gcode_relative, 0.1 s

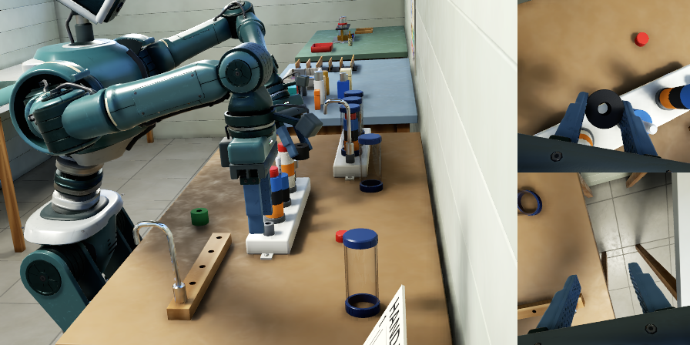R 503 -538 237, 2 1 -100, 1 -100 0, 58. L 473 83 155, 41 -28 -87, -58 -82 -1, 38. Base. Camera 695 -1429 588, -20 93 -30, 98 18 -8

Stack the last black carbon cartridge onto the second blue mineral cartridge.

T2 G91 G1 X-15.4 Y-1.2 Z7.7 A0.0 B0.1 C-2.6 S29.7
